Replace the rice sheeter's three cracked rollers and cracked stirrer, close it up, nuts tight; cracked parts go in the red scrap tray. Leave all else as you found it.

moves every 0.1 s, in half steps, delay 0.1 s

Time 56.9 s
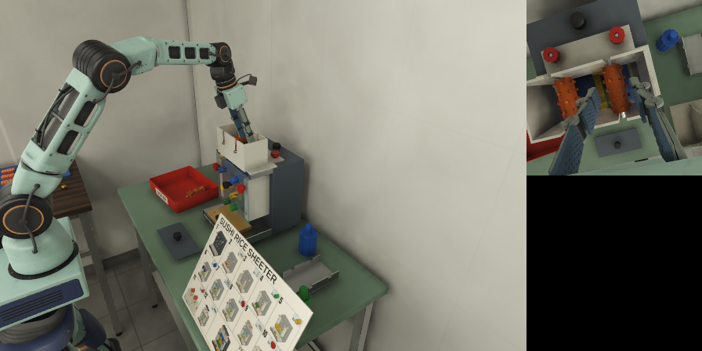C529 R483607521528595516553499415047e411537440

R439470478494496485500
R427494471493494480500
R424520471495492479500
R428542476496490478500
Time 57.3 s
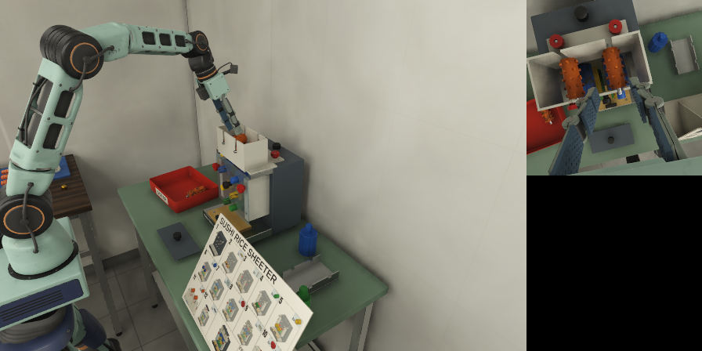C529 R469601516539591513555488417050e393526432

R435558478497490480500
R439570485498492484500
R443578490499492488500
R446582494500494490500
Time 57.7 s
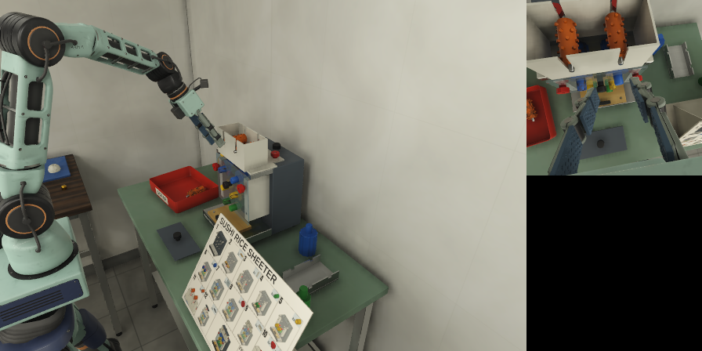C529 R455614512551585515558479421050e383522428

R449586495501494492500
R450588496501496494500
R452588498500498497500
R452590498502500499500
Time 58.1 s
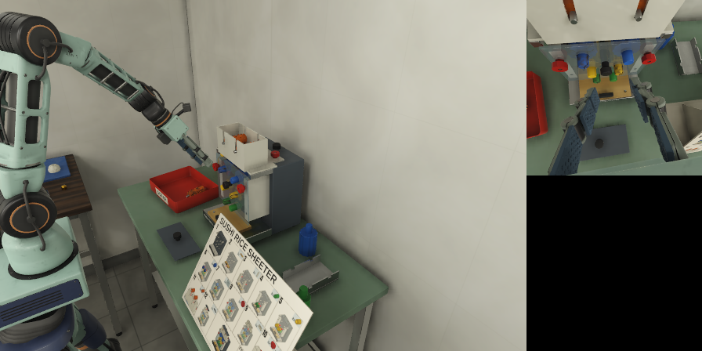C529 R444632511556581518560476424050e383523433

R453590497504500502500
R455590496504500505500
R456588495503502508500
R455590493503504508500
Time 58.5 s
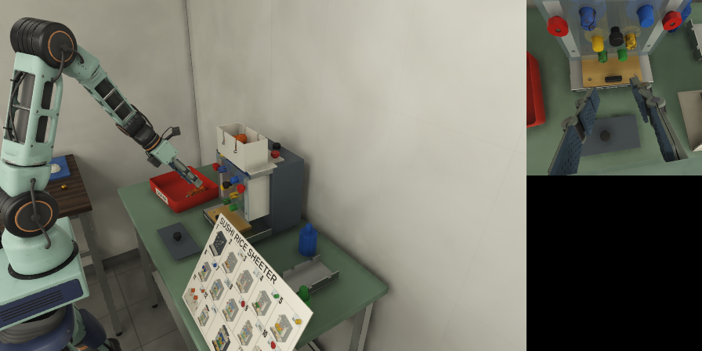C529 R435652510554582520560478423050e386528443

R455588489505506511500
R455588486505506514500
R457588482505508516500
R459584478507510520500
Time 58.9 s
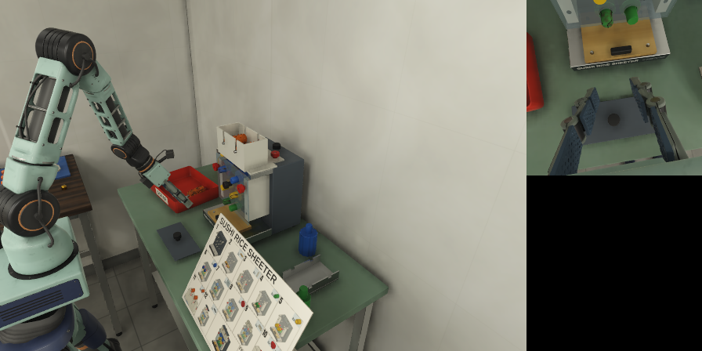C529 R425671508548585520559486420050e391535455

R460580475506510522500
R468572476504508519500
R478558484503506515500
R489538491
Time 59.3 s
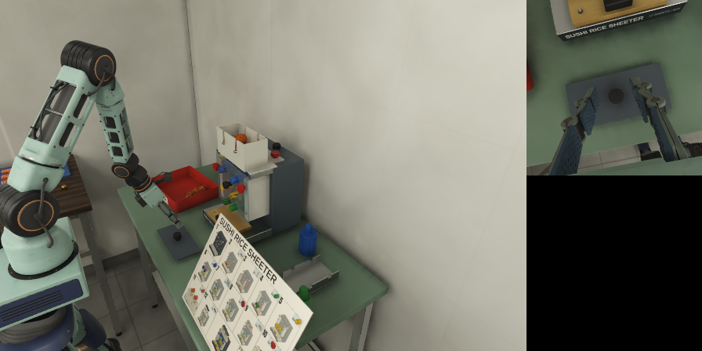C529 R417688503538590521554497416050e399543461

R498520497502502503500
R500508500
hold
hold
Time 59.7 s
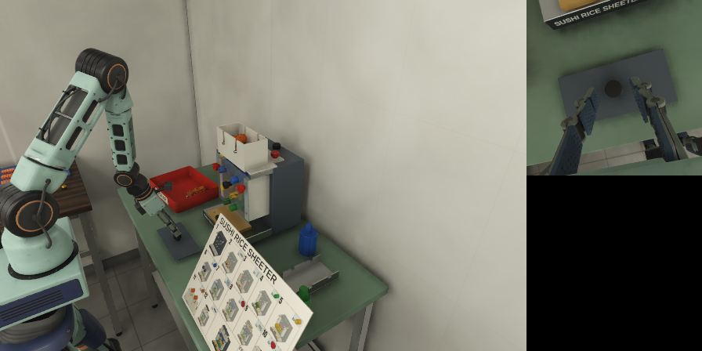C529 R416692503536591522553499415050e401545462

R501506502
R502514503
R504526505498498501500
R504534505
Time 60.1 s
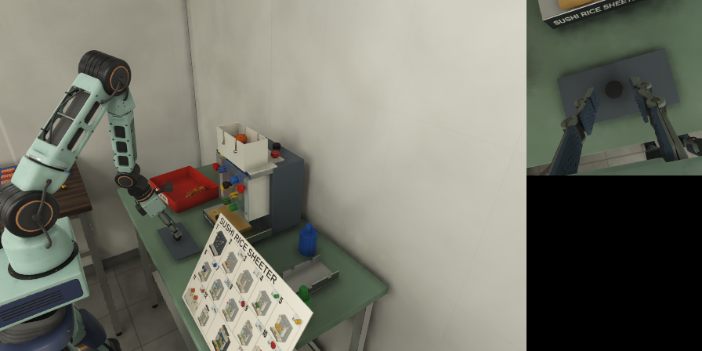C529 R417694503535591522553499415050e402546463

R504534505
R504528505
R501518502
R500510500
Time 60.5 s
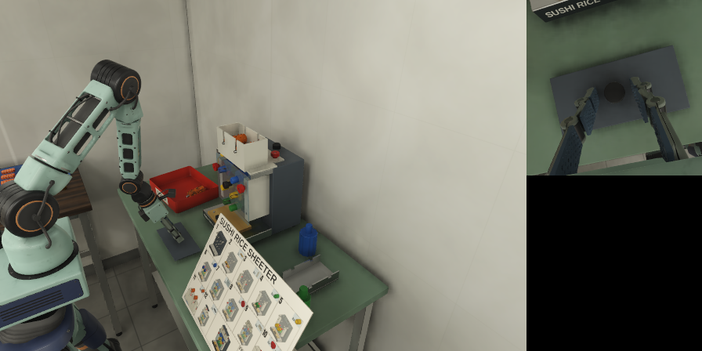C529 R417701504535591521554499416050e406552467

hold
hold
R502500499500500500460
R502500499500500500460
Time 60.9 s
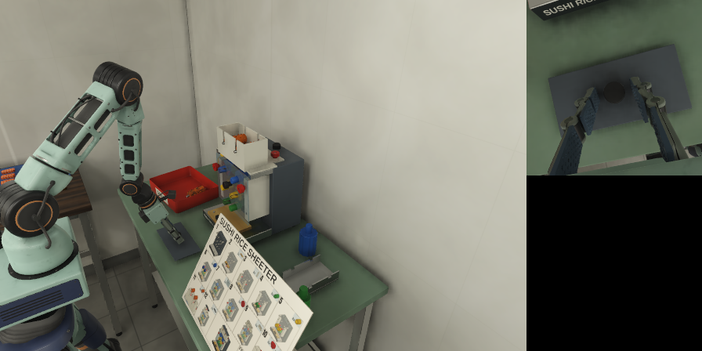C529 R417701504535591521554499416050e407554468

R500500500500500500460
R500500500500500500460
hold
hold
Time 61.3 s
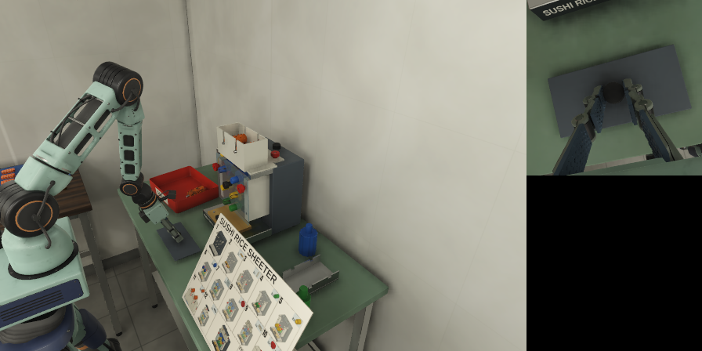C529 R418702504535591521554499416028e407554468

hold
hold
R500492500
R500482500
R499464498500498500500
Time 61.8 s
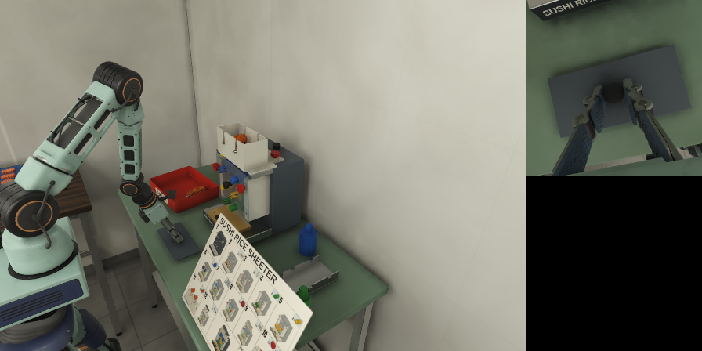C529 R418701504535591521554499416028e407553467

R499448496500498497500
R501430492497496492500
R503416490495494486500
R506406491494492482500
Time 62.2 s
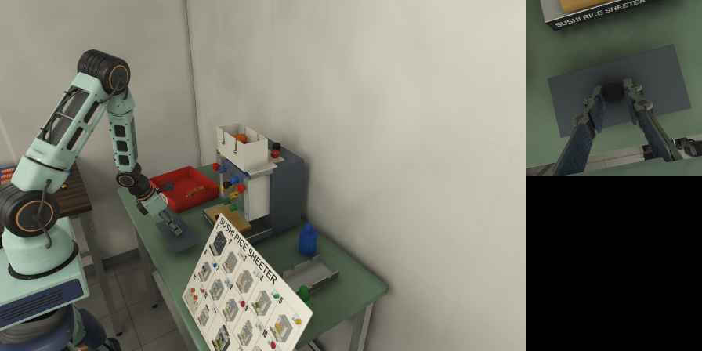C529 R418688503537590521556496417028e396540459

R510400493493492480500
R517400500491490481500
R521402505491490481500
R527402510493490483500
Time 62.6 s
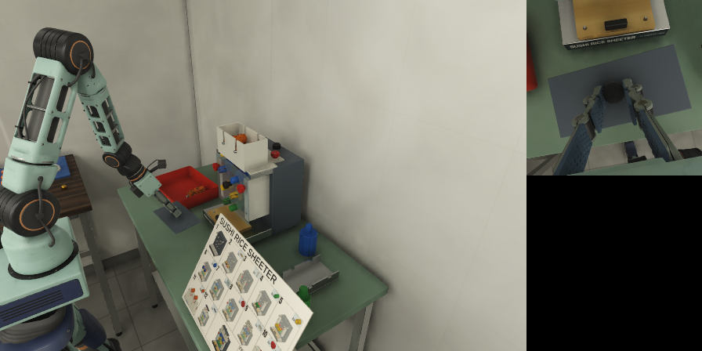C529 R420667502548585520560484422028e384528446

R529404516494490485500
R533406521493490488500
R535408524492490489500
R534408527492490489500
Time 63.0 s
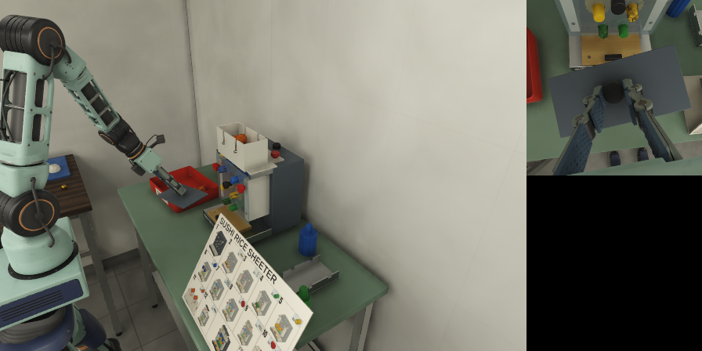C529 R427646505555581519564474427028e378523434

R534410527493490490500
R536410529495492494500
R535408531496492495500
R534412530495494496500
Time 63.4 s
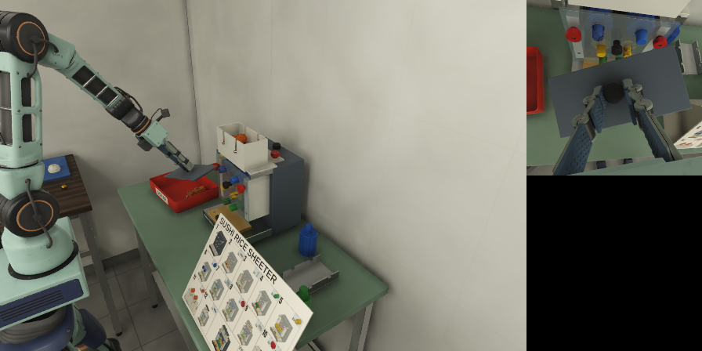C529 R434627511558579519566467433028e375521428

R534412530496494498500
R534412527497496502500
R535414524499498506500
R540416525501502509500
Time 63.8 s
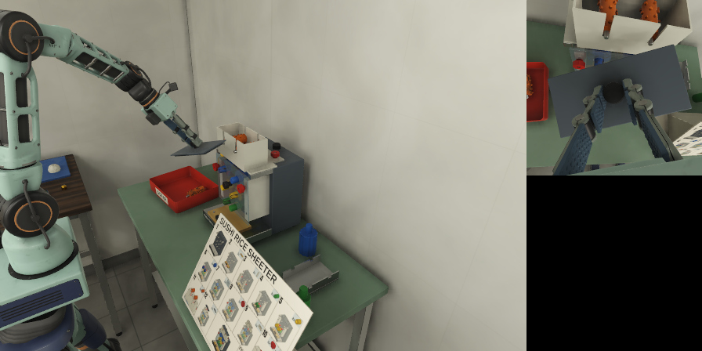C529 R441608517556581518569466436028e376521427

R548424525504508512500
R559438524507512517500
R568452522510516520500
R579470524513520521500
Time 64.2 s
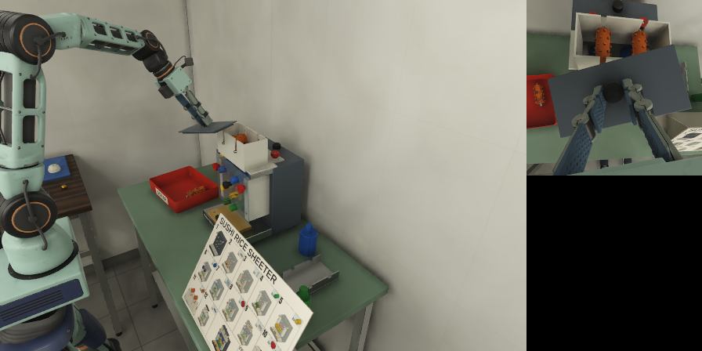C529 R451594522549585517569474432028e381522430

R583488526514522519500
R584500528515520517500
R582508527514518512500
R565518522511514509500
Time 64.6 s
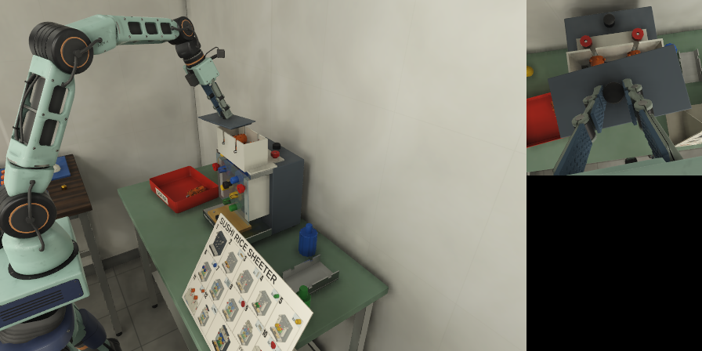C529 R470591528537591519559493419028e399531441

R543522515508510507500
R525518507504506502500
R508512501
R500506500
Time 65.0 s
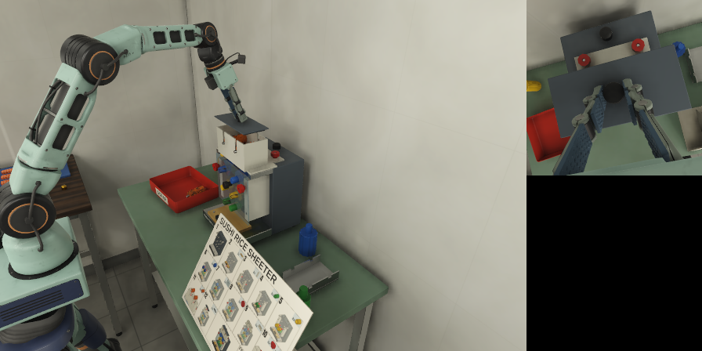C529 R479595531534592521554499416028e404535444

hold
hold
R499504498
R497510500
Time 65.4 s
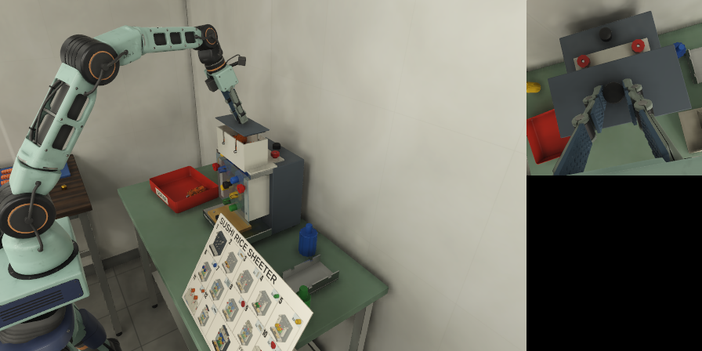C529 R479596531535591521554499416028e404535444

R497516500
R499518498
R499518498
R499516498
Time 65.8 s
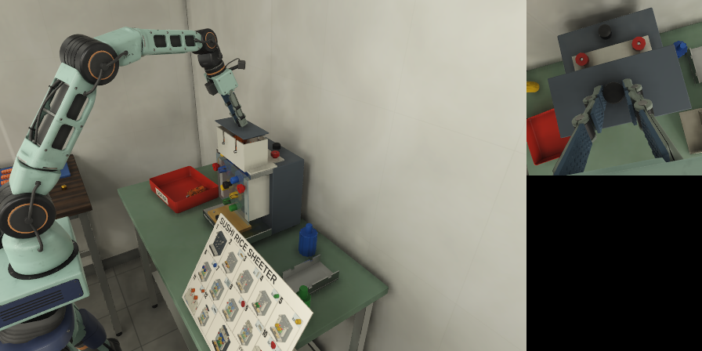C529 R479599531535591521554499416028e404535444

R500516500
R500516500
R500512500
R500506500
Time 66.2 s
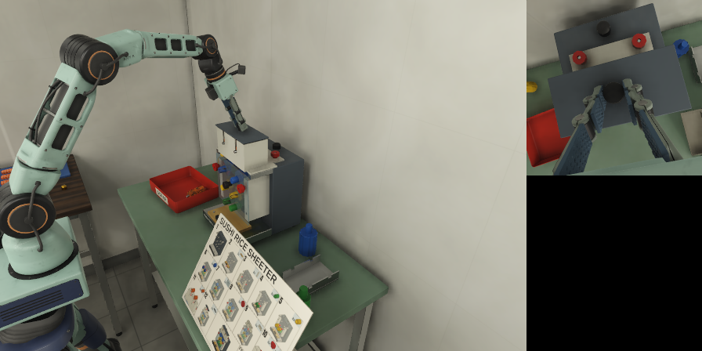C529 R478603531535591521554499416028e404535444

hold
hold
R500504500502500499518
hold
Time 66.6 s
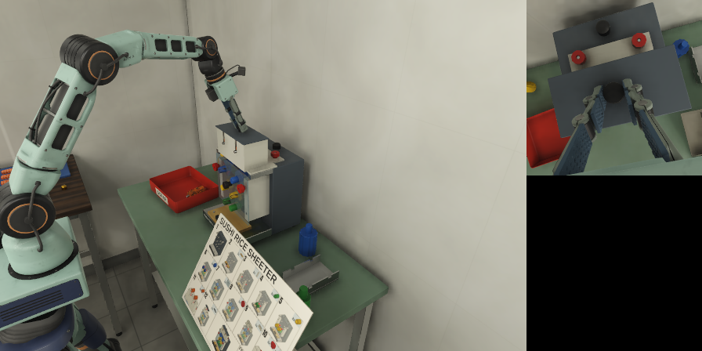C529 R478603531535591521554499416030e404535444

R500502500
hold
hold
hold
R500496500
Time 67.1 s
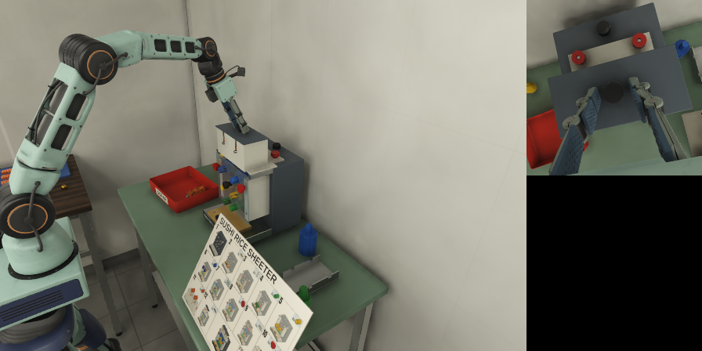C529 R478604531535591522554499416046e404534444

R499486498
R492474496500502500500
R484462492500506500500
R469462485502514496495
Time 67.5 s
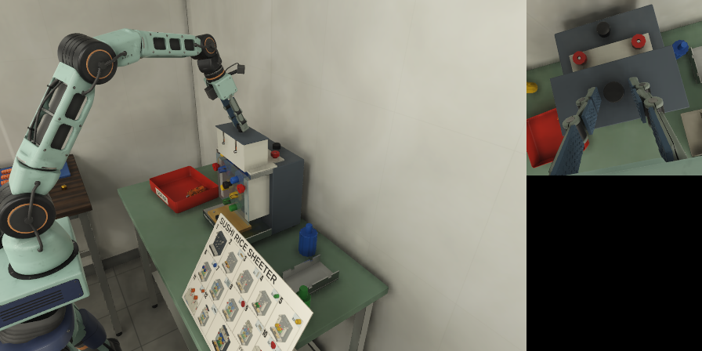C529 R477600530536591521553499415046e402533443

R452474475503526490500
R436490470505536486500
R426502470510542483500
R425512475516546481500
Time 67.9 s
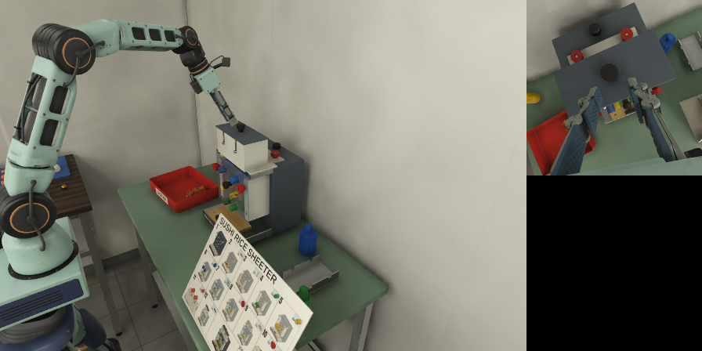C529 R466595525546587516534499406041e388526437

R430518482521546477500
R441520491525544477500
R450520496532540476500
R457522502537536476500
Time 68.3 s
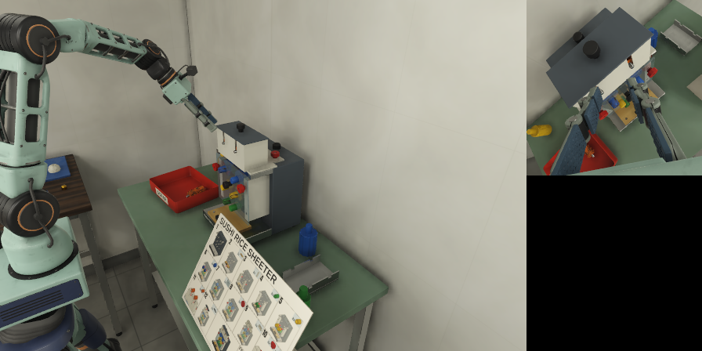C529 R452599521565575512503513401041e376522433

R462524503540532476500
R466526505544530478500
R471528504547526480500
R476530505550522481500
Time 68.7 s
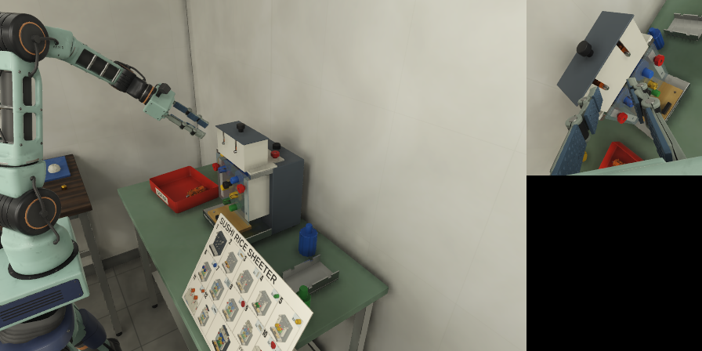C529 R444604522580557516486544411041e373522436

R481534504554520483500
R484536505558518485500
R485540503562516487500
R488544504565512490500
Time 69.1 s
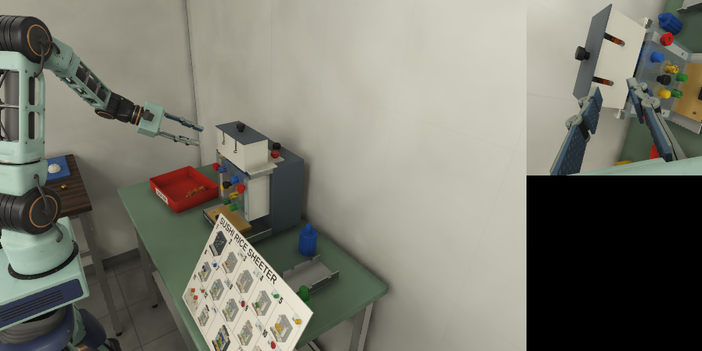C529 R440611523589540523484574434041e372524441

R491550504565508495500
R493554508568504498500e517540571
R495558511570500501500
R499568513572498507500
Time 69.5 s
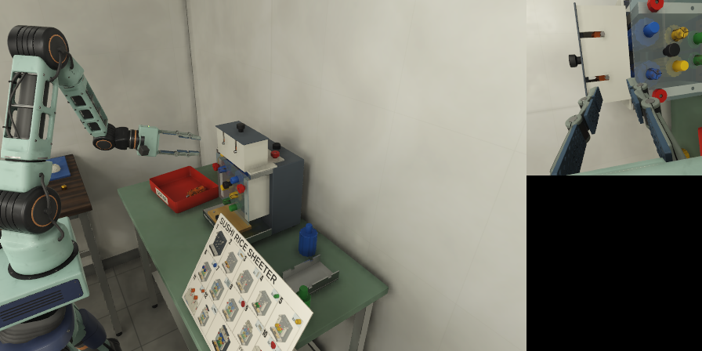C529 R438623524592519534486598484041e375534460

R500574517573494511500
R503578525573490516500
R506582532571488520500
R510576535563488521500
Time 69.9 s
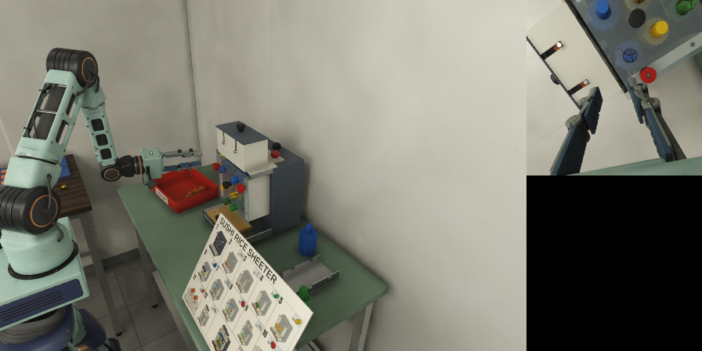C529 R438639529589505546476590535041e382553479

R512560533547488517500
R513538525531492512500
R512520516516496508500
R509506509505498504500
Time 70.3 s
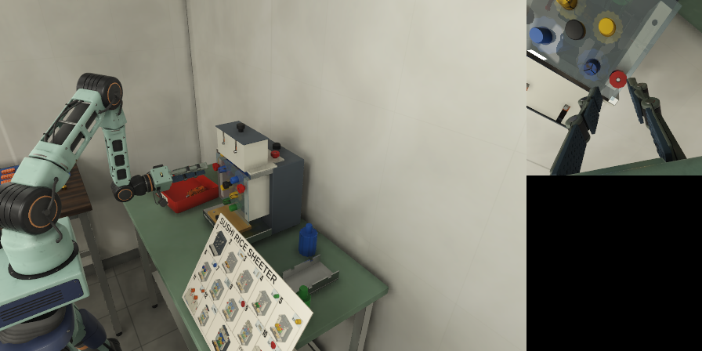C529 R440650536585499553464572559041e387565485

hold
hold
R500500500
hold
R503500500
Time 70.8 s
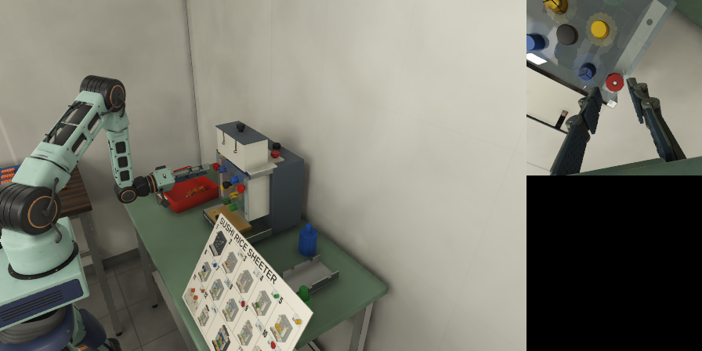C529 R441651536585499553463571560041e388565485

R505500504
R511500509
R519500513
R527500517500498500500
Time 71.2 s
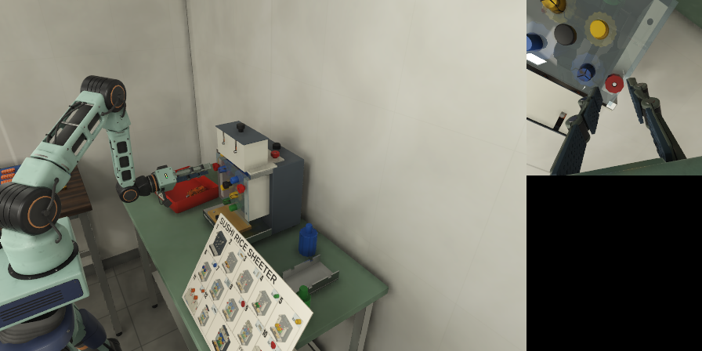C529 R444651538585500553463571560041e389565485

R529500519
R527500517
R521500515501500502500
R514500509
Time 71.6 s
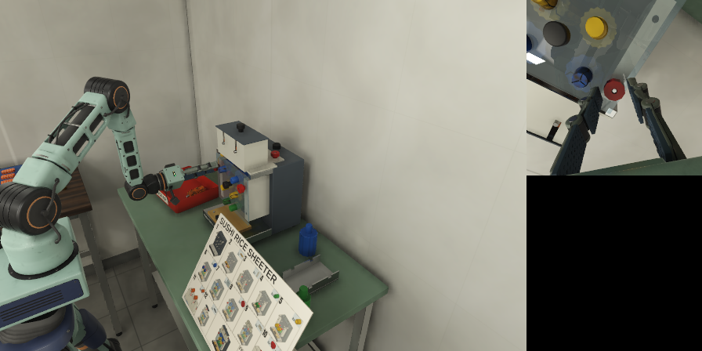C529 R449651542584500554462571559041e391565485

R508498504
R504500502
hold
hold
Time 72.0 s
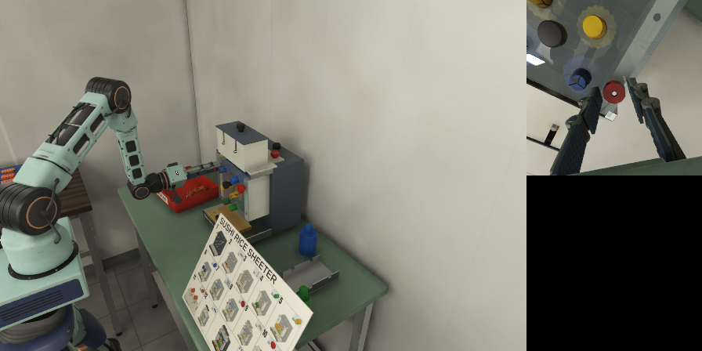C529 R451651542584500554462571560041e391565484

R500500500500500500460
hold
hold
hold
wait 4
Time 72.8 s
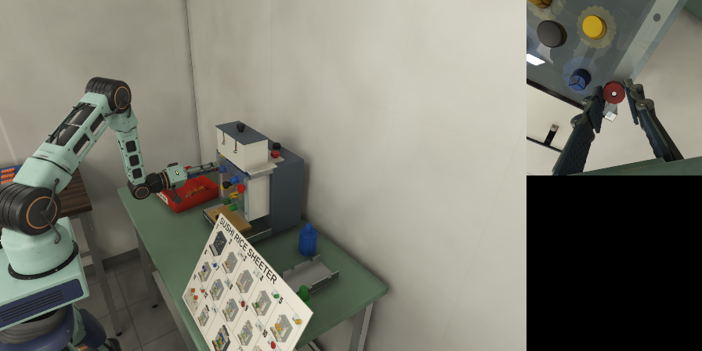C529 R451651542584500554462571560031e391566484

hold
hold
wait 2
R500500500458500473500
R500500500417500447500
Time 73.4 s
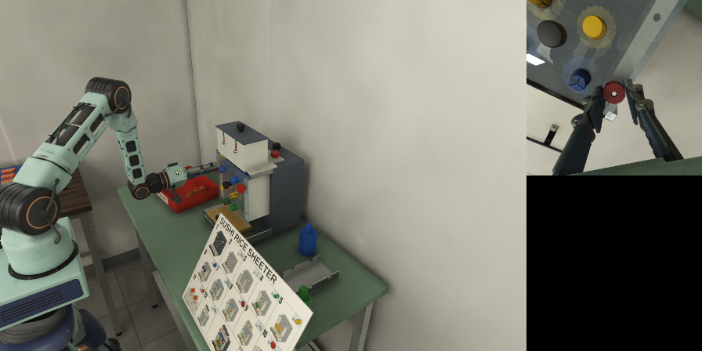C529 R451651542584500554462571560030e391566484

R500500500400500434500
R500500500400500434500
R499498498400500434500
R499498498397500434500
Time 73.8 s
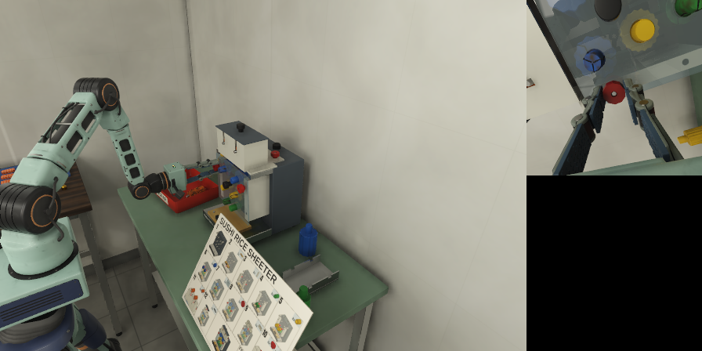C529 R451651542584500554507599490030e378566488

R500498500400500434500
R500498500400500434500
R500496500401500436500
R498496501399500433500
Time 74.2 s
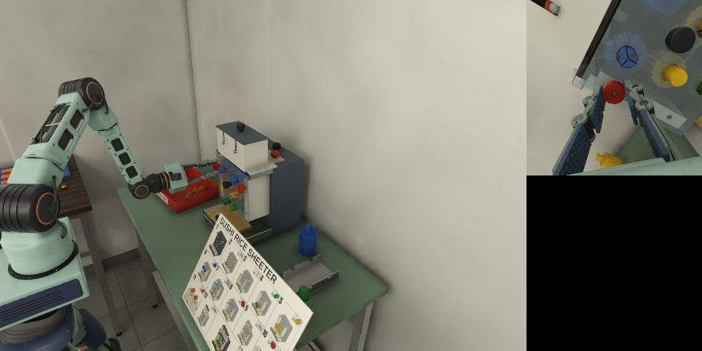C529 R451651542584500554546553428030e366568490

R498496501399500433500e434522508
R498496501400500434500
R498496501400498434500
R498496501400498434500
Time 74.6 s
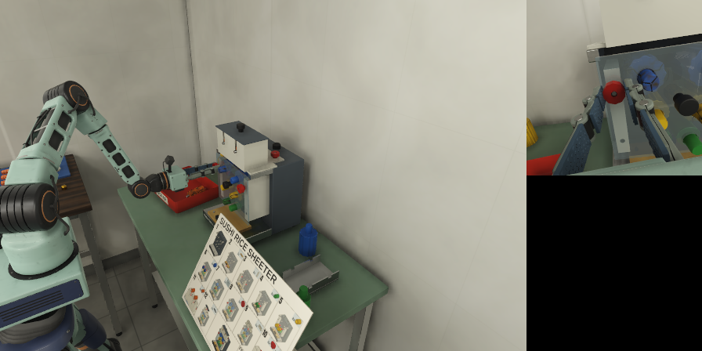C529 R451651542584500554551466421030e353573492

R497496502400498434500
R497496502400498434500e436538500
R497496502400498434500
R497496502400498434500
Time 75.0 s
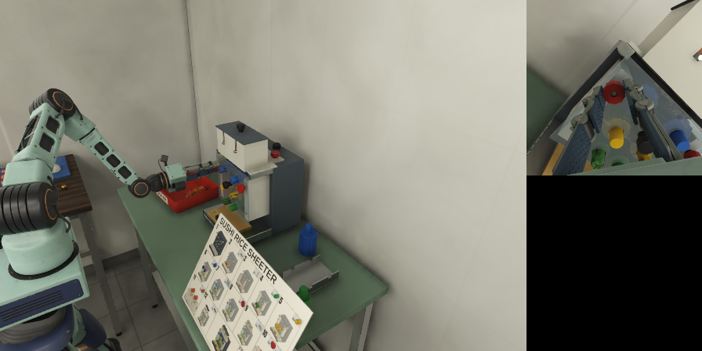C529 R451651542584500554517405473030e340581492

R497496502400498434500
R495496504401498436500
R495496504400498434500e436562487
R495496504405498438510
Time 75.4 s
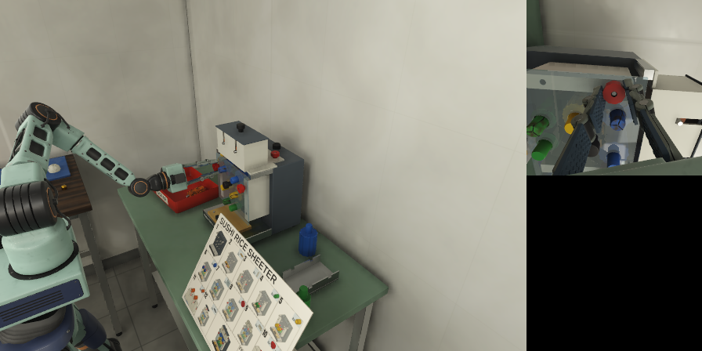C529 R450651542584500554472415544030e327593490

R495496504442498461500
R498498501481498487500
hold
R499502498505500504500
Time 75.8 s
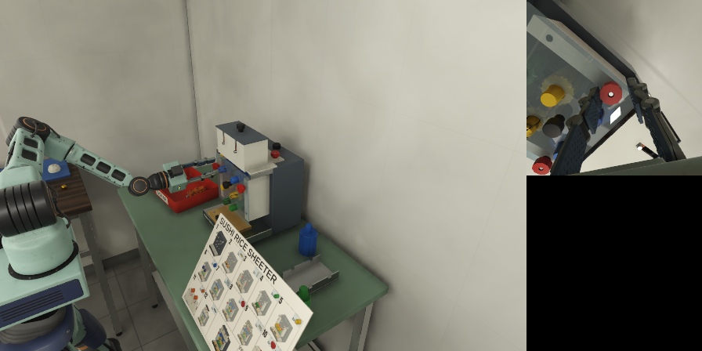C529 R450650543584500555454445570040e323598489

R499502498542500527500
R502502499579500551500
R503502500598500563500
R502500499599500564500
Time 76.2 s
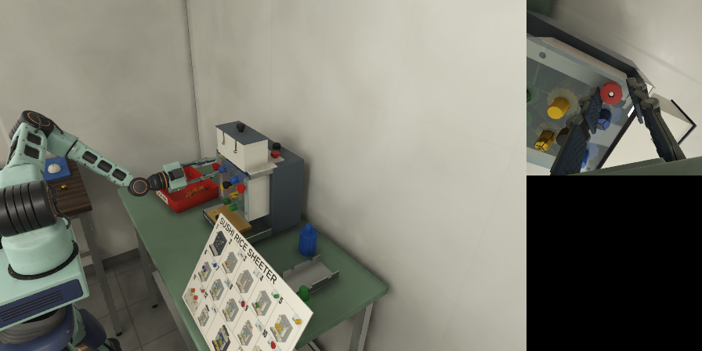C529 R450650543584499554472413542040e331588491

R500500500600498566500e557450508
R502500499600498566500
R502502499601500567500
R502502499600500566500
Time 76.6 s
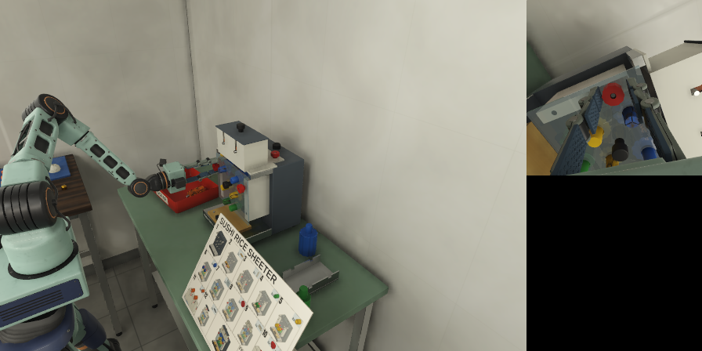C529 R450650543584499554514403478040e340580492

R500500500601500565500
R500500500601500565500
R501500502599498564500
R503500500601498565500e554480496
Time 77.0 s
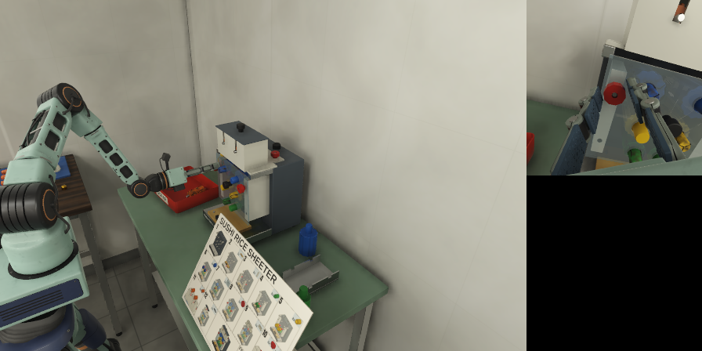C529 R450650542584499554551470420040e357571492

R502500499599500564500
R500502500599500564500
R500500500601500565500
R500502500601500565500
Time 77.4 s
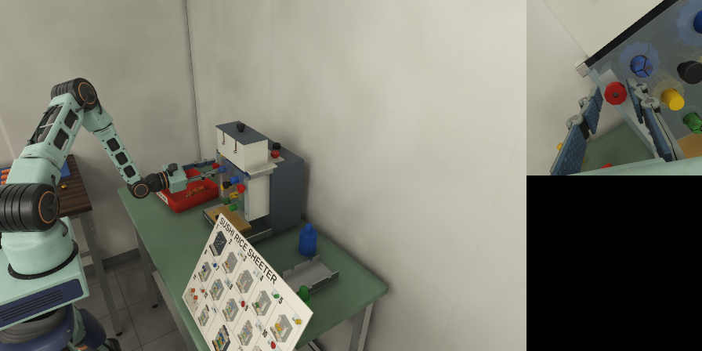C529 R450650542584499554548545425040e366568490

R500500500601498565500
R500500500600498566500
R502502499600498566500
R502500499599500564500
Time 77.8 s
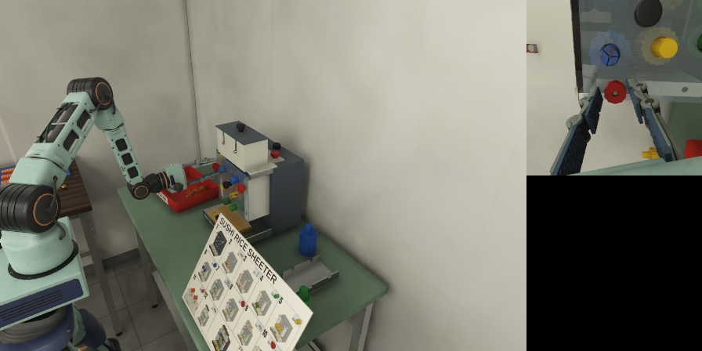C529 R450651542584500554505600493040e382565487

R501500502600500563500
R501500502595500559483
R500502500560498538500
R500500500521498515500
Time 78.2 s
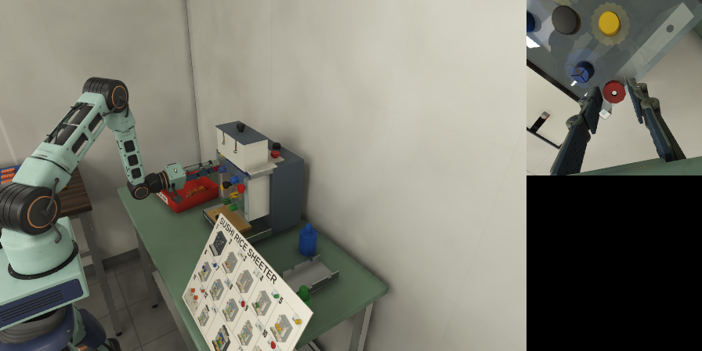C529 R450651542584499553464574557036e392566484

hold
hold
R499500498499500498492
R499500498494500495500
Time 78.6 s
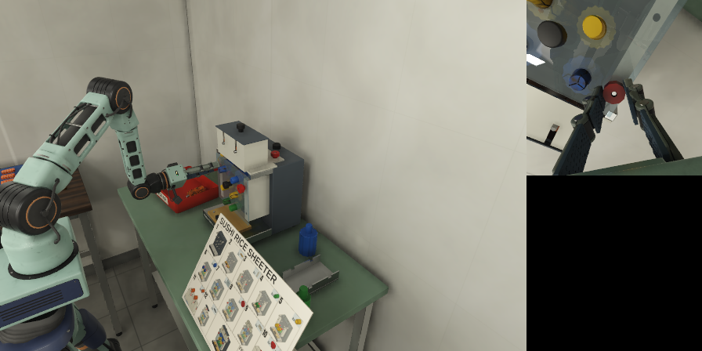C529 R450651542584500554462571560030e392566484

R499500498458500473500
R499500498421500449500
R499500498402500437500
R499498498397500434500
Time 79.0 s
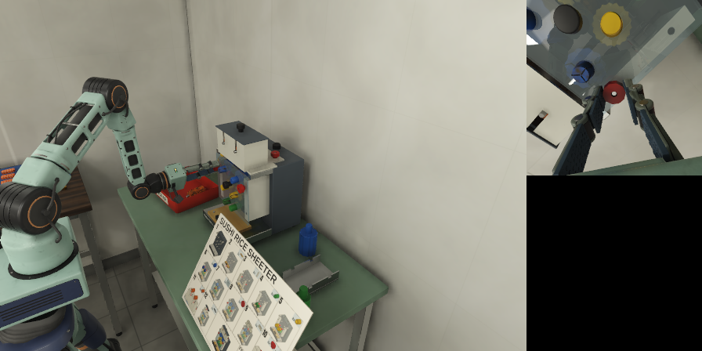C529 R450651542584500554477591536030e388565486

R499498498397500434500e435504515
R499498498400500434500
R499498498399500435500
R499496498397500434500
